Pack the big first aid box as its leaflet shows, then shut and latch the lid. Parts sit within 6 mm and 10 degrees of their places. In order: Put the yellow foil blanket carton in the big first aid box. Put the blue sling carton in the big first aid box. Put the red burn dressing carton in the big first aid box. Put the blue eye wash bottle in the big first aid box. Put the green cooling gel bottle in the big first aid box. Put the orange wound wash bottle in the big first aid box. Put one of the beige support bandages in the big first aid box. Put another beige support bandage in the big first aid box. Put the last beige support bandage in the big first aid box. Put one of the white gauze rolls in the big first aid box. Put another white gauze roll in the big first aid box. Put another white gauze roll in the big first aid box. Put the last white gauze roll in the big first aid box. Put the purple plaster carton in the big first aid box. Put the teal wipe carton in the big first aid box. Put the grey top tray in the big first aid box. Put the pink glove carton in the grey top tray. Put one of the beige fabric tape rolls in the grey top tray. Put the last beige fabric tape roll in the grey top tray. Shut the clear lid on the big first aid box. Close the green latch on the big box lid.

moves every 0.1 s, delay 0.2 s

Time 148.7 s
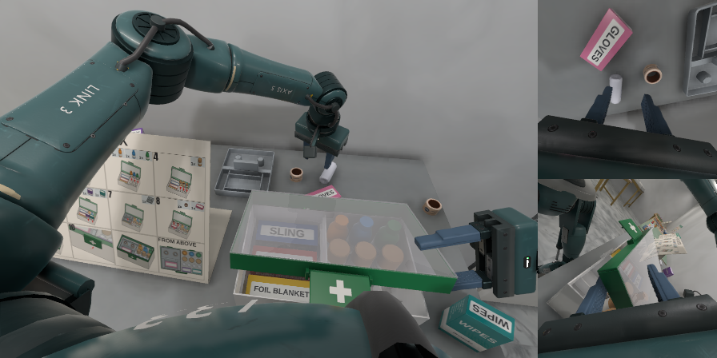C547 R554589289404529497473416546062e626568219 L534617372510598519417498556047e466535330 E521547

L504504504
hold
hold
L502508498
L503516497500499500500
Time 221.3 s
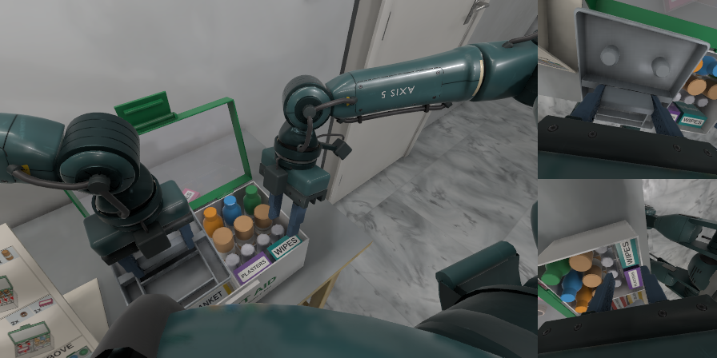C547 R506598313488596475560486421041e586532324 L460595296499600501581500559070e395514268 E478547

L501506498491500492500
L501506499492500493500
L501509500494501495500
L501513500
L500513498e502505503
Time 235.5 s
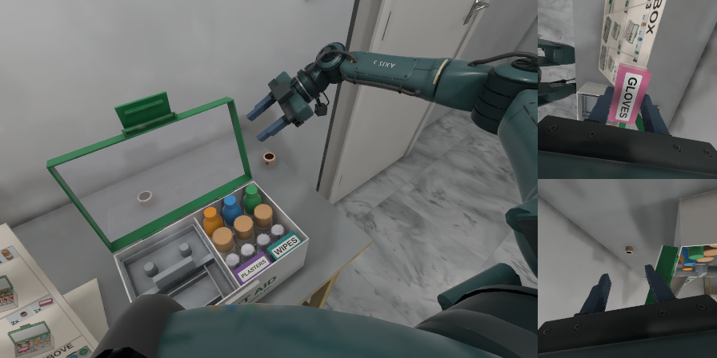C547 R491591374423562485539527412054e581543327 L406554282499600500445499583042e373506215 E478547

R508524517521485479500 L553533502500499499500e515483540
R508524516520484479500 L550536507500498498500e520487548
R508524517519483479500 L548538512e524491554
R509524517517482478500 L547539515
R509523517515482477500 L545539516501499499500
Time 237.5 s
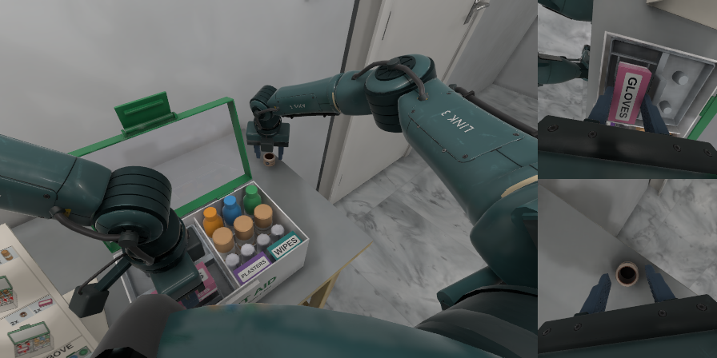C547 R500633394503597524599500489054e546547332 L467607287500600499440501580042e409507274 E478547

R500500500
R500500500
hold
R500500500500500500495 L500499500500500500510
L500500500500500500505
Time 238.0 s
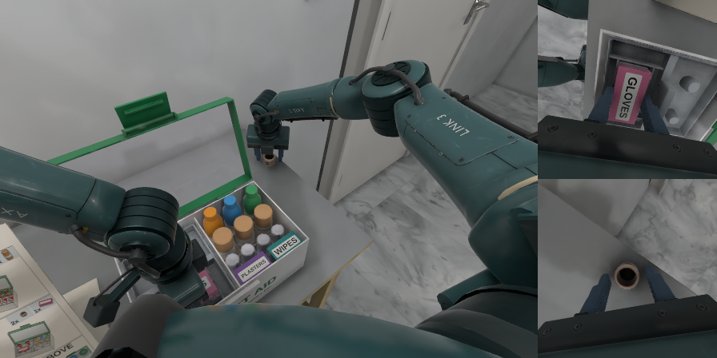C547 R500635394503597524599500489054e545548332 L467613287500600499440501580042e410510277 E478547

R500500500500500500495
hold
R500500500500500500495
hold
R500500500500500500495
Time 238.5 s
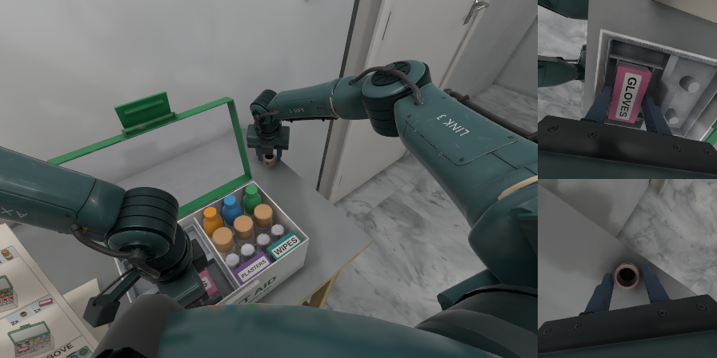C547 R500635394503597524599500489041e546548332 L467612287500600499440501580047e410510276 E478547

hold
R500500500500500500495
hold
R500498500 L500498500
R500487500 L500491500
R500474500 L500482501
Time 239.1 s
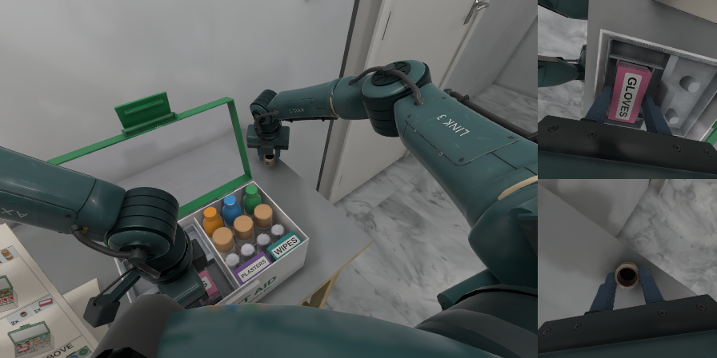C547 R500635394503597524599500489036e546548332 L467612287500600499440501580047e410510277 E478547

R500459500 L500471500e495481488
R500450500 L500463500e494477484
R500443500 L499453500
R500440499 L497447500
R500439498 L486447500500501500500
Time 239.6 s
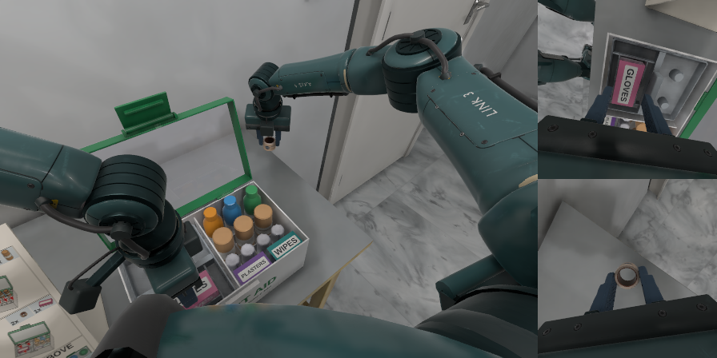C547 R500616394503597525599500489036e550538333 L467599287500600499440500580047e408503272 E478547

R500440494499499500500e509466495 L472452499500502500500
R501445483499497500500 L459462499499502500500
R501449470499495500500 L449471498499502500500
R501456460499495500500 L444480498500502500500
R499460455499495500500 L442484498500502500500e467512454
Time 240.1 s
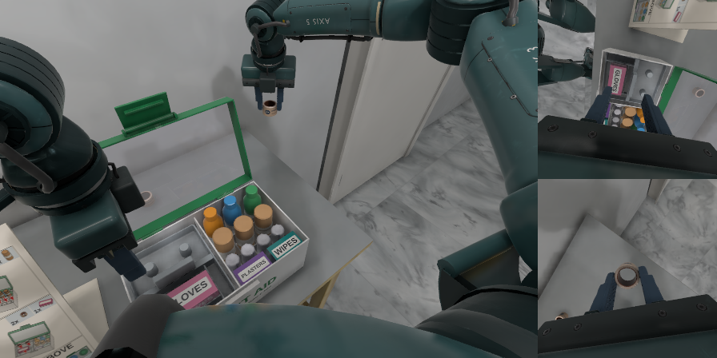C547 R500586389502597524600500493036e557521331 L454575287500600499442501582047e395495254 E478547

R495466451499495500500 L441488499500502501500e472515456
R492471448499495500500 L440491499500502501500e476518459
R487478445499494500500 L441494499499502501500e480520463
R482485444499494500500 L445495498e485518469
R476495444499494499500 L453496499500501501500e490514475
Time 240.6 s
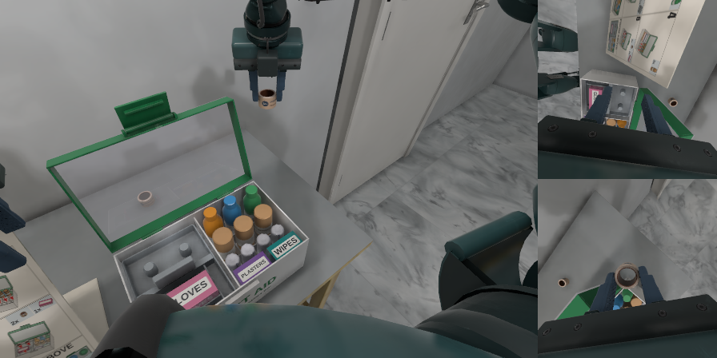C547 R498567365499597525600500502036e568509325 L424567286501600500445500584047e377503231 E478547

R471503447499494499500 L464497499500501501500
R467514450499494500500 L480500500
R465521454499494501500
R464527459499494500500
R462530462500494500500e455503503 L500500500
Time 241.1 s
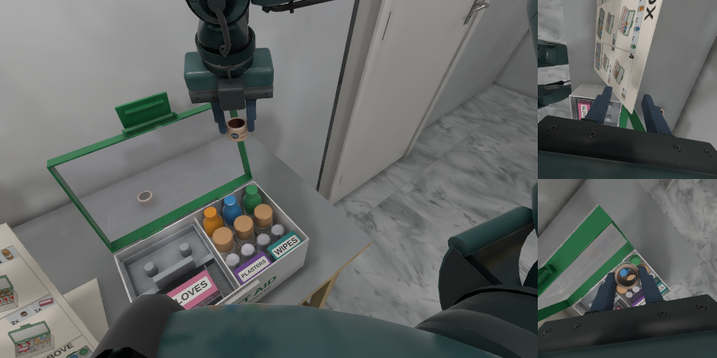C547 R484567337497597524599500513036e562503324 L406565286500600500447500585047e372509219 E478547

R460534465500495500500e451506501
R461535467500495501500
R462535469500496501500
R462536468500496501500
R463533466500496500500
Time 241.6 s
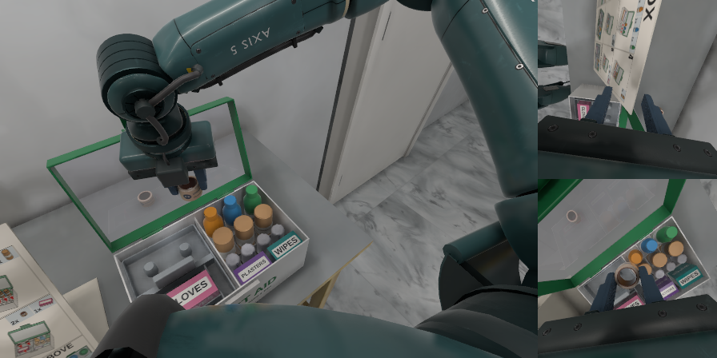C547 R465584318495597523597499523036e538505325 L406565286500600500447500585047e372509219 E478547

R466530465500496500500
R473521469500497501500
R481514475500498501500
R490506486
hold
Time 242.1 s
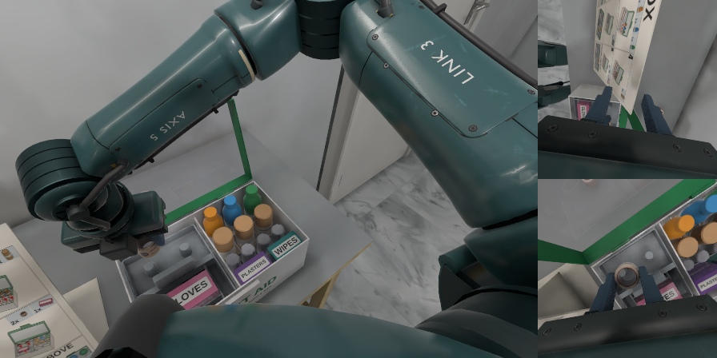C547 R448598302494597523596500528036e514515320 L406565286500600500447500585047e372509219 E478547

hold
hold
R498507500501500500500
R497515500502500501500
R498520500
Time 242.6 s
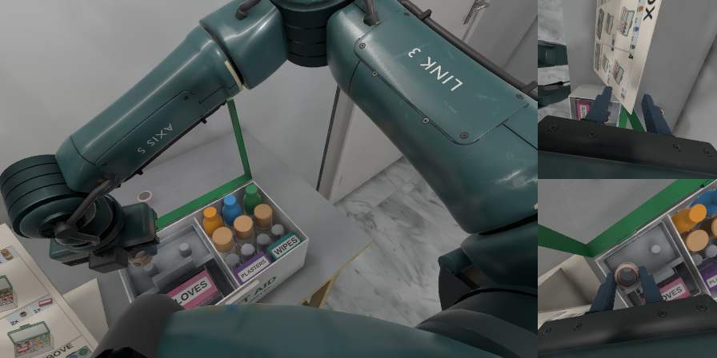C547 R446599299493597523596500529036e511516319 L406565286500600500447500585047e372509219 E478547

R499521500e493508498
R500520500
R500518500
R500517500
R500514500
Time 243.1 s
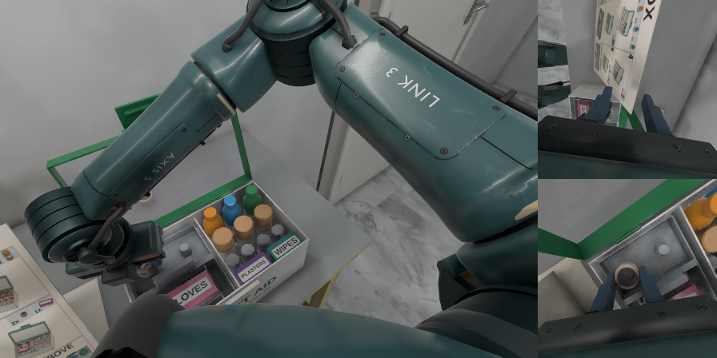C547 R445610299492597525596500528036e507520318 L406566286500600500447500585047e372509219 E478547

R500509500
hold
hold
R500500500500500500510 L500500500500500500507
R500500500500500500506
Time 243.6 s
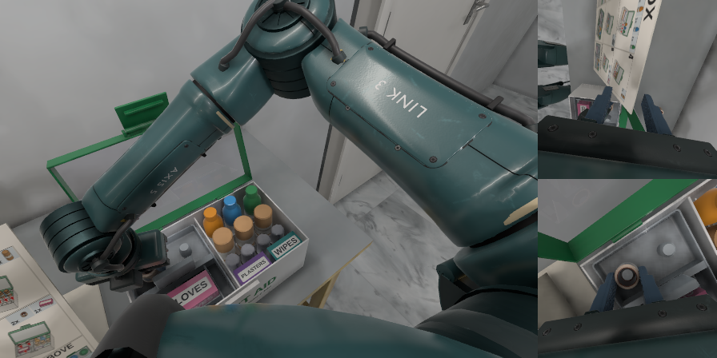C547 R445615299492597525596500529036e506524318 L406566286500600500447500585047e372509219 E478547

hold
hold
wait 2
R500499500
R501492498
R501484497
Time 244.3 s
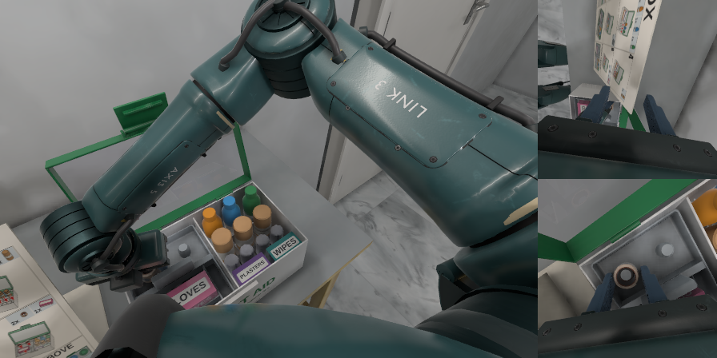C547 R445615299492597524596500529042e506524318 L406566286500600500447500585054e372509219 E478547

R501476497
R501472498
R500471499
R500474499
R500484500
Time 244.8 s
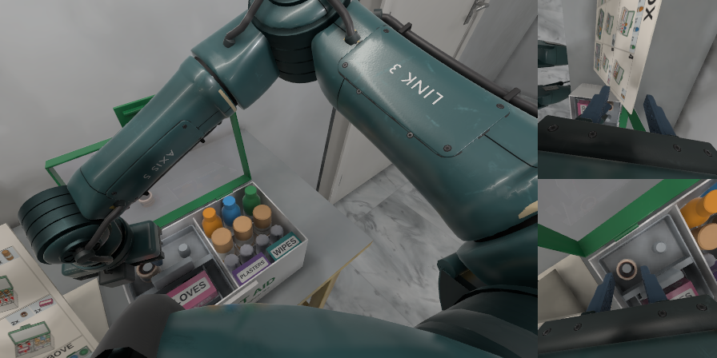C547 R445606298492597525596501529042e508519318 L406566286500600500447500585054e372509219 E478547

hold
hold
hold
hold
B498502494
B495504485
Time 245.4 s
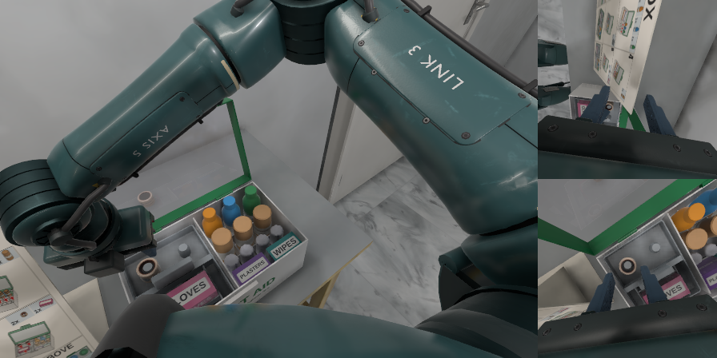C547 R445599298492597525596500529042e510515318 L406566286500600500447500585054e372509219 E478547

B491507473
B487510463
B483514452
B480516443
B478519435
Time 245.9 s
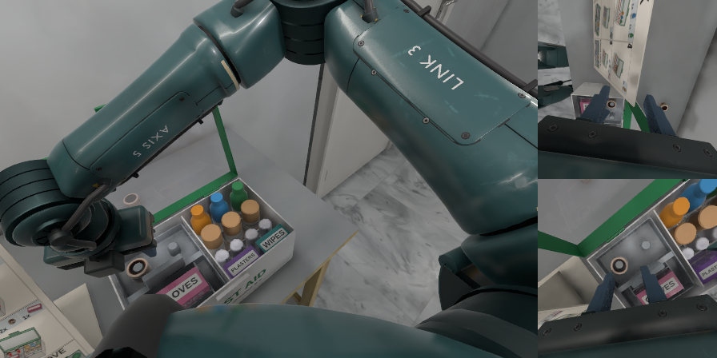C547 R445599298492597525596500529042e508515319 L406566286500600500447500585054e372509218 E478547

B476521429
B475522424
B474523420
B473524418
B472524418
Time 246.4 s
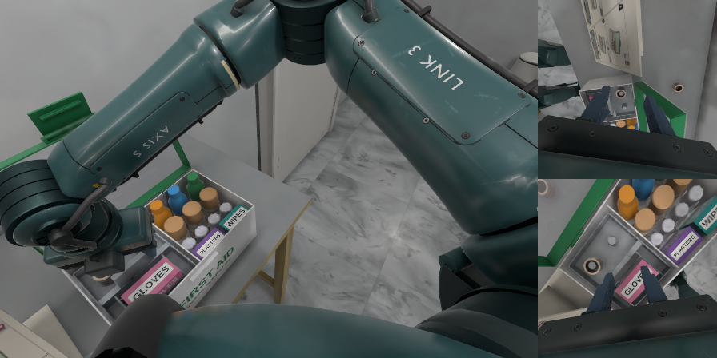C547 R445599298492597525596500529042e507515320 L406566286500600500447500585054e373509217 E478547

B473523420
B474522421
B476521426
B477520432
B480517440
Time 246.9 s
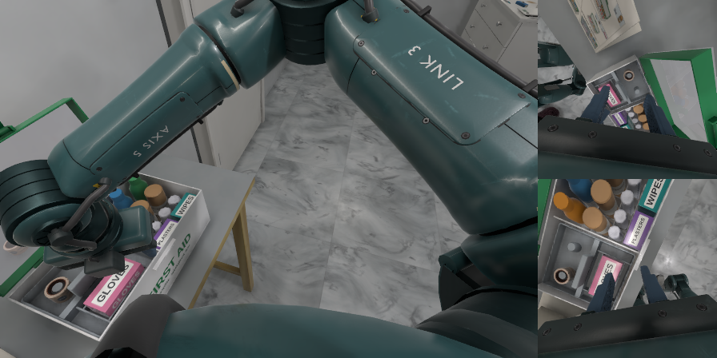C547 R445599298492597525596501529042e507515320 L406566286500600500447500585054e373509217 E478547

B482515447
B486512457
B489509468
B493505479
B496502490
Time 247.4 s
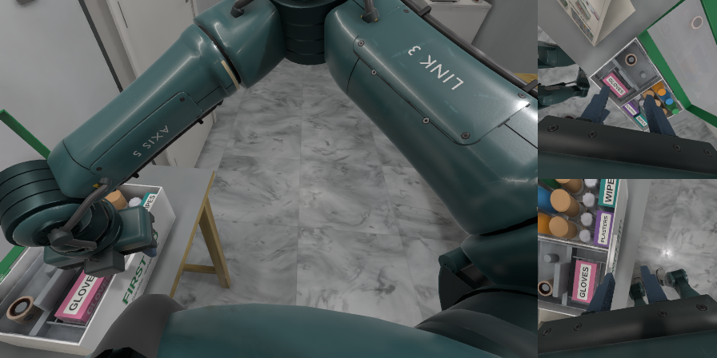C547 R445599298492597525596501529042e509515319 L406566286500600500447500585054e372509218 E478547

hold
hold
E501500
E512499
E536497
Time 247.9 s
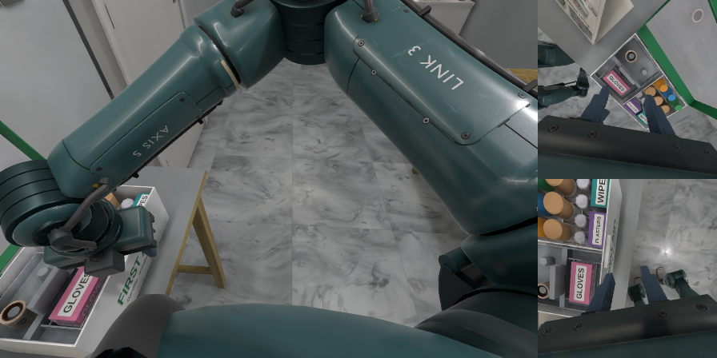C547 R445599298492597525596500529042e510515318 L406566286500600500447500585054e372509219 E478547

E568494
E601492
E629490
E647488
E654488
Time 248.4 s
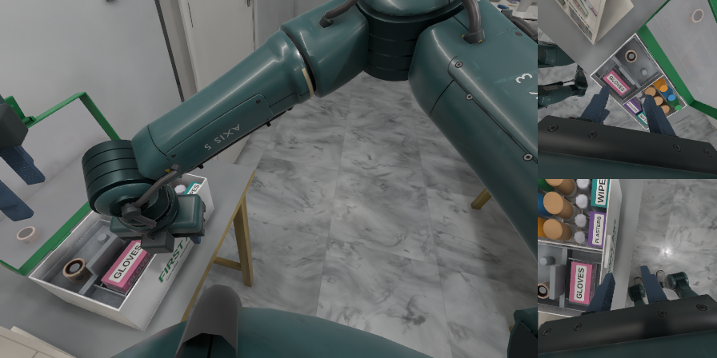C546 R467599310500597526600500500042e535515311 L426566310500600500473500596054e375510256 E494546

E648488
E631490
E604492
E569494
hold
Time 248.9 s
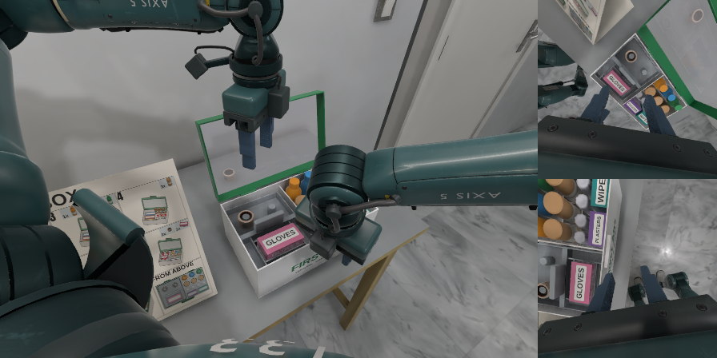C542 R532600309518597519572500431042e581517263 L502567337500600500547500588054e427511333 E538542

hold
hold
hold
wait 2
L500497500
L500485500
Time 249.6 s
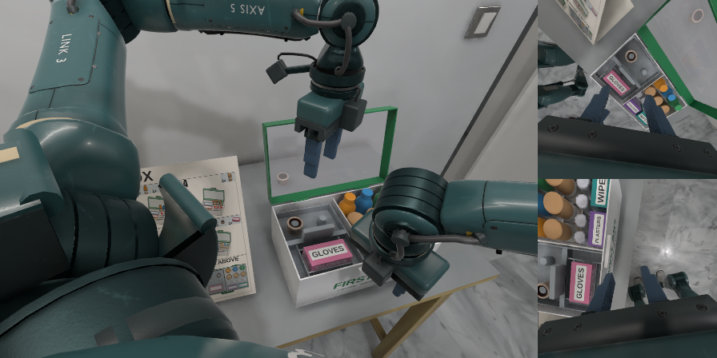C541 R546601302521597516559500419042e586517248 L522568335500600500562500578054e447511344 E548541

L500469500
L500453501500499500500
L500443503500497500500e502480491
L499445513501491498500e500481490
L497451526502484496500
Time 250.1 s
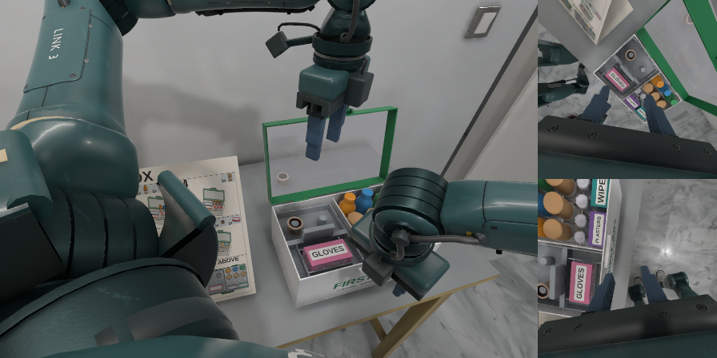C541 R546601302521597516559500419042e586517248 L522556335500600500562500579054e447508343 E548541

L494467540501479495500
L492484550501478495500
L491503555501478496500
L490518555501480496500e492513505
L491532551501482496500e491516505
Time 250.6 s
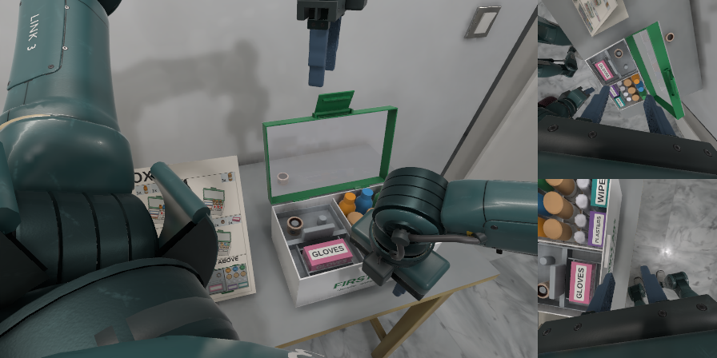C541 R546601302521597516559500419042e586517248 L520535350506600502538496593054e446504340 E548541

L492540547501483495500e492519506
L493546543500485496500e493521506
L493550540500486496500e495524508
L494552535500488497500e496526508
L495554533500488497500
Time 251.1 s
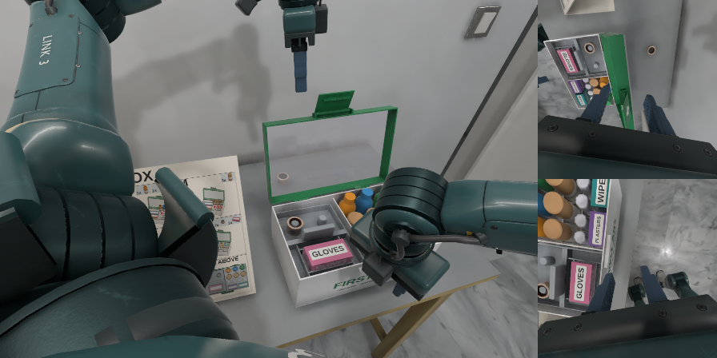C541 R546601302521597516559500419042e586517248 L516550376513599505505495600054e442512343 E548541

L495555530500489496500
L495557528500489496500
L495558526500490497500
L497559524500490497500
L498559521500490497500
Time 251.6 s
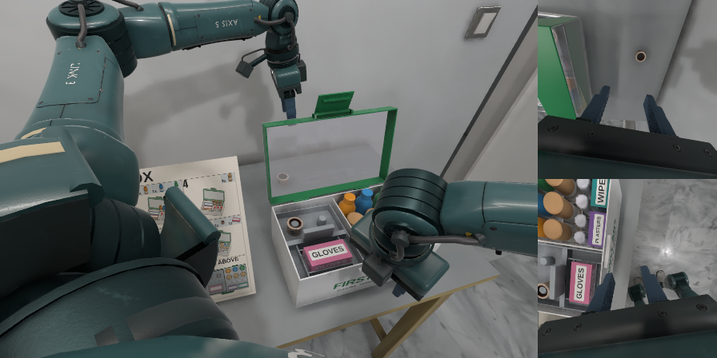C541 R546601302521597516559500419042e586517248 L513578393518598507483496599054e442524347 E548541

L497560518499490496500
L498561513499491496500
L499559508500492497500
L500550503
L500537500
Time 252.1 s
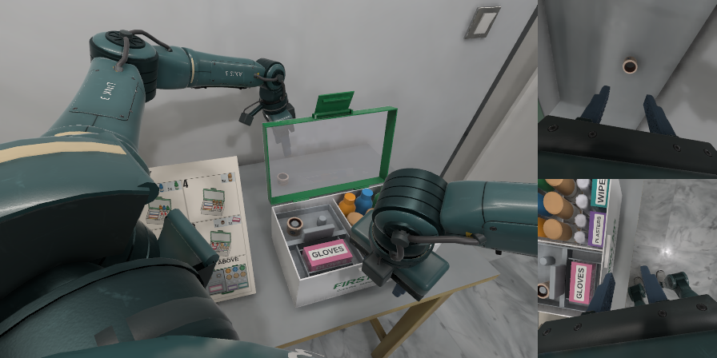C541 R546601302521597516559500419042e586517248 L512609404522597508465500594054e447534350 E548541

L501520499
hold
hold
L500500500
L500503500
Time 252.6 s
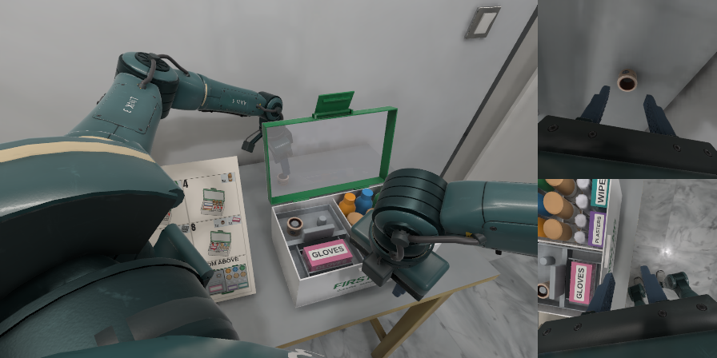C541 R546601302521597516559500419042e586517248 L512625404522597509462500592054e451540351 E548541

L502514500
L504525499
L503529499
L501524500
L500514500
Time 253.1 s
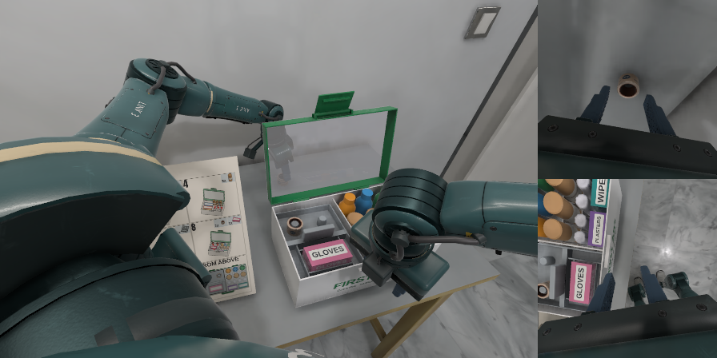C541 R546601302521597516559500419042e586517248 L513632404522597509462500592054e454543351 E548541

hold
hold
hold
L500500500500500500495
hold
hold
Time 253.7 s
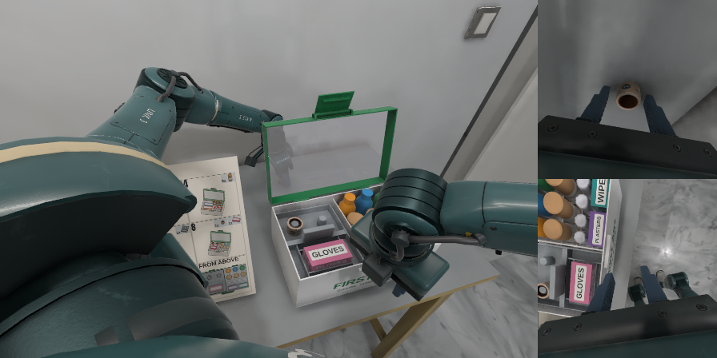C541 R546601302521597516559500419042e586517248 L513637404522597509462500592054e456546351 E548541

L500500500500500500495
hold
L500500500500500500495
hold
L500500500500500500495
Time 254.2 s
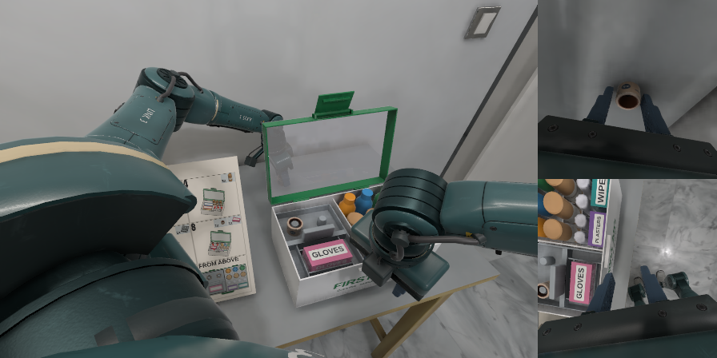C541 R546601302521597516559500419042e586517248 L513637404522597509462500592044e456546351 E548541

hold
L500500500500500500495
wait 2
L500493500
L500480500
L500465500
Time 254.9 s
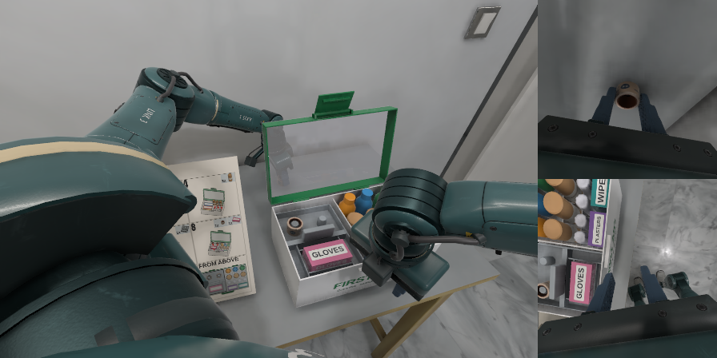C541 R546601302521597516559500419042e586517248 L513637404522597509462500592036e456546351 E548541

L500452500
L500444500e485476497
L500439501e486476496
L500438500e489477496
L500437500
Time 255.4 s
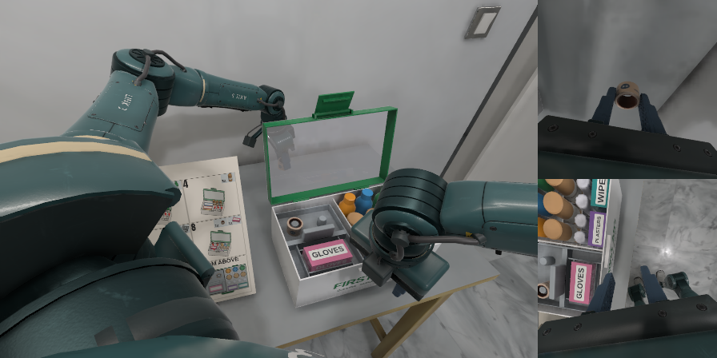C541 R546601302521597516559500419042e586517248 L513618404523597510462500592036e449538350 E548541

L500436500
L500438500
L501438501499498500500
L501438500499497501500
L503443491499493501500
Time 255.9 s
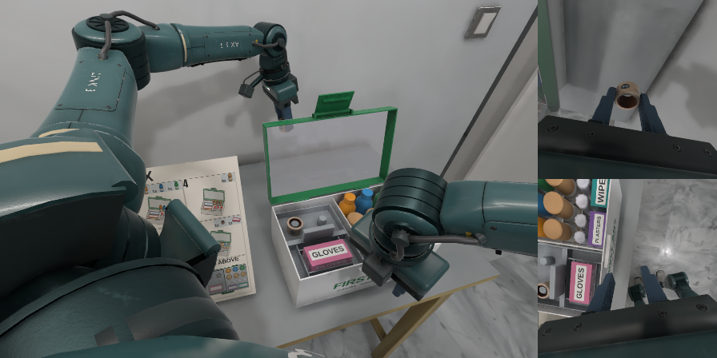C541 R546601302521597516559500419042e586517248 L512584404523597509462500593036e445527348 E548541

L508451477498484502500e502479495
L512462464497478502500e499480494
L515468455497477502500e498482494
L515475452497478502500e500485495
L517480450497477502500e503485495
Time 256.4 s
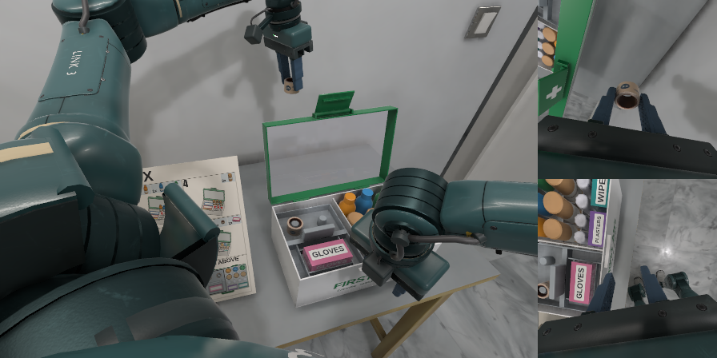C541 R546601302521597515559500419042e586517248 L515557396518598511444502583036e446517346 E548541

L518484448498476502500e507484495
L518488448498475502500e510483495
L518494449499473502500e513483496
L518500452499471501500e516483496
L516508456500469501500e518484496
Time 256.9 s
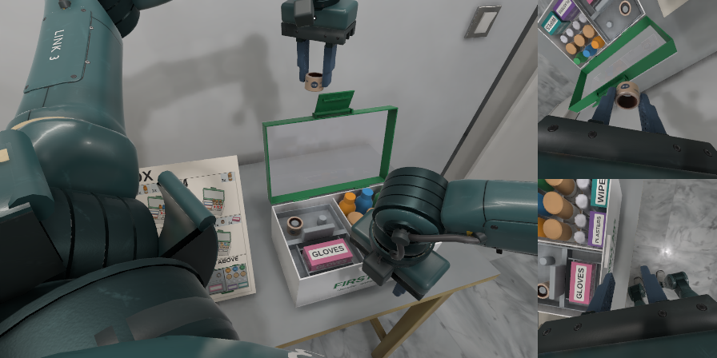C541 R546601302521597515559500419042e586517248 L523546369509599513415501552036e448509343 E548541

L514516462500468501500e520486496
L513524470501467501500
L510533478502466501500
L507541489503467501500
L503547497504469500500
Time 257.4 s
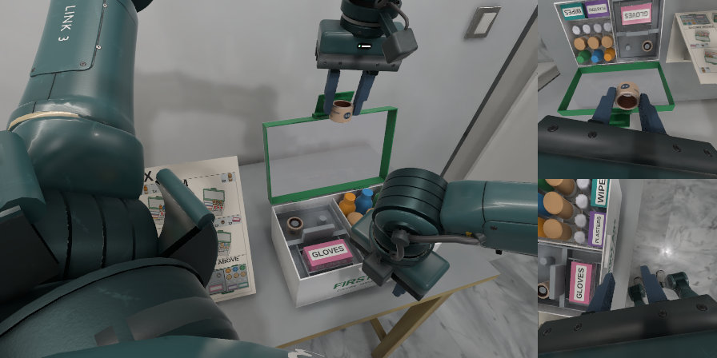C541 R546601302521597516559500419042e586517248 L531552348498599516400498499036e457501341 E548541

L501550502504472500500e516518510
L499552504504475500500e515523511
L499555504503482500500e513530513
L500558502502492500500
L500554501
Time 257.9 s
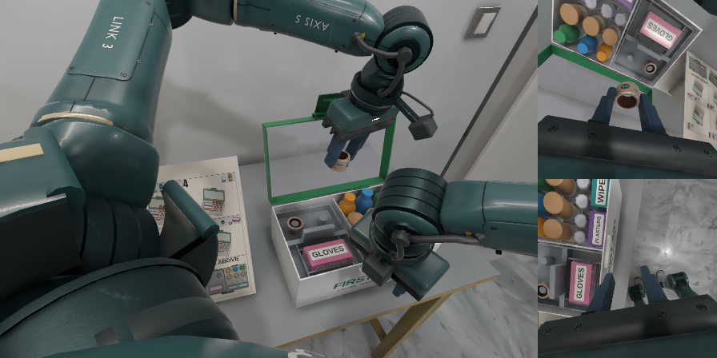C541 R546601302521597516559500419042e586517248 L533576346487597518415498448036e467507345 E548541

L500544500e507524507
L500527499e501521506
L499512500e500512503
L500502500e499503501
hold
